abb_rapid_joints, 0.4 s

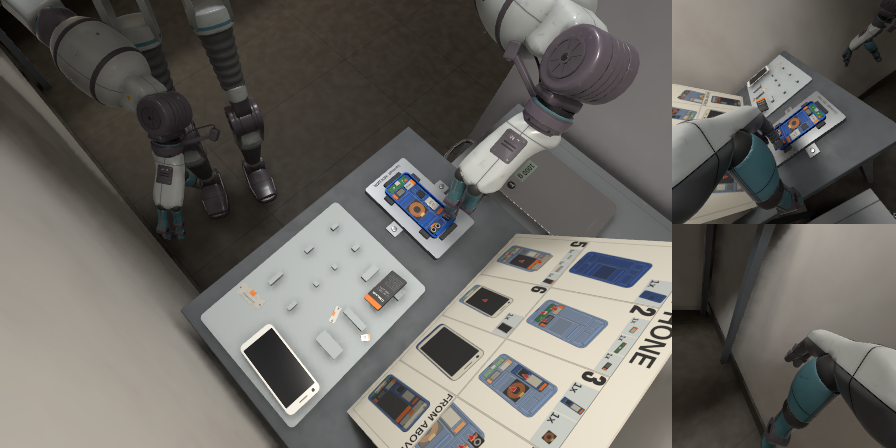R joints -12 12 -29 105 -38 -66 78, 337 -122 573, 1 1 -100, 82 -57 0, 119, tips 21 -14 152, 30 130 154, 6 130 154. L joints 35 46 -18 91 73 -79 -59, 650 390 885, 5 14 -99, -34 93 12, 53, tips 22 -8 153, 21 -108 155, 9 -55 93. Torso joints 549. Base. Camera 832 25 1482, -33 19 -93, 38 92 5
T_ROB_R: MoveAbsJ [-11.6,12.5,-29.0,104.7,-37.6,-66.3,77.8], vmax, fine, tool0;
T_ROB_R: g_MoveTo 119.0;
T_ROB_R: Set_thumb [21.3,-13.6,151.9];
T_ROB_R: Set_index [29.9,129.6,153.6];
T_ROB_R: Set_middle [5.8,130.3,154.5];
T_ROB_L: MoveAbsJ [34.6,46.1,-18.1,91.0,72.5,-79.3,-58.6], vmax, fine, tool0;
T_ROB_L: g_MoveTo 53.4;
T_ROB_L: Set_thumb [21.7,-7.5,153.4];
T_ROB_L: Set_index [21.3,-108.0,155.0];
T_ROB_L: Set_middle [8.8,-54.6,93.0];
Set_torso [548.9];
Set_base [0.0,0.0,0.0];

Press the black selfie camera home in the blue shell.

T_ROB_R: MoveAbsJ [-11.5,12.5,-29.0,104.7,-37.6,-66.4,77.7], vmax, fine, tool0;
T_ROB_R: Set_thumb [21.2,-13.5,151.9];
T_ROB_R: Set_index [30.0,129.5,153.6];
T_ROB_R: Set_middle [5.7,130.2,154.5];
T_ROB_L: MoveAbsJ [36.6,45.8,-19.6,88.9,74.1,-81.2,-64.5], vmax, fine, tool0;
T_ROB_L: g_MoveTo 53.5;
T_ROB_L: Set_thumb [21.5,-7.6,153.5];
T_ROB_L: Set_index [22.1,-108.9,154.9];
T_ROB_L: Set_middle [8.8,-54.7,92.8];
Set_base [0.0,-0.1,0.0];
